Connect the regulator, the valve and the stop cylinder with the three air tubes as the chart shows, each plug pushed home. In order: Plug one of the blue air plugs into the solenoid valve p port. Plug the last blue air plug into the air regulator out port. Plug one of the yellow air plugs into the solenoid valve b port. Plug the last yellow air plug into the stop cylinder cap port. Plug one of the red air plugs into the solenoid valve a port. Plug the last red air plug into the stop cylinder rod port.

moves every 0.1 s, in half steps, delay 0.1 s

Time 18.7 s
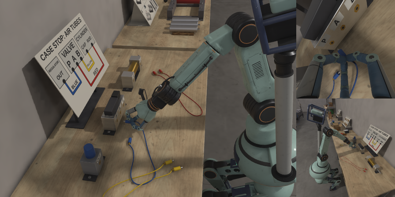C538 R466706472435573519575567500002t500494630i509504634m490502633e574607474

hold
hold
hold
R492498500501502502500
R482496501501502504500
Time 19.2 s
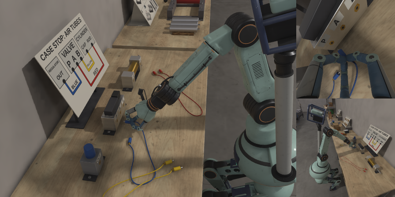C538 R466707472435574519575566499002t500494630i509504634m490502633e573607474

R477496501502502506500
R480496502500502506500
R484496503
R487498504
R486500502
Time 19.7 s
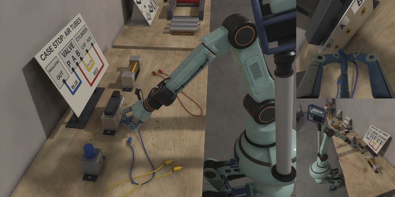C538 R460706472433571520572569499002t500494630i509504634m490502633e570608474

R486500502
R487500504
R485498505t500504498i487494490
R482498503t500504497i486493489m514496491
R482500503t500505497i485492488m515495490
